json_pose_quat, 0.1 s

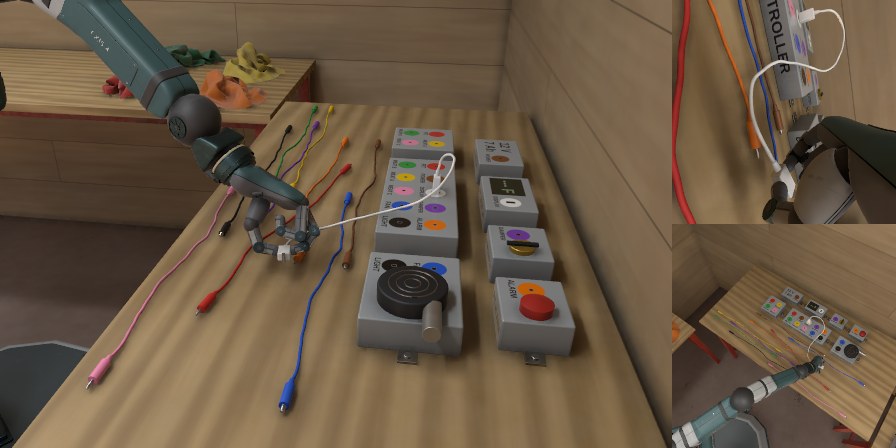R 298 -757 30, -29 -46 -84, 79 -61 6, 6, tips 18 32 106, 18 61 108, 7 45 64. Base. Camera -149 -1376 481, 59 67 -46, 75 -66 0
{"arm": {"position": [0.298, -0.757, 0.030], "rotation": [0.151, 0.863, 0.417, -0.242], "gripper": 0.006, "thumb": [0.018, 0.032, 0.106], "index": [0.018, 0.061, 0.108], "middle": [0.007, 0.045, 0.064]}, "base": [0.000, 0.000, 0.000]}

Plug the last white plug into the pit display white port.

{"arm": {"position": [0.301, -0.755, 0.043], "rotation": [0.156, 0.884, 0.386, -0.214], "gripper": 0.000, "thumb": [0.018, 0.035, 0.105], "index": [0.019, 0.057, 0.106]}}
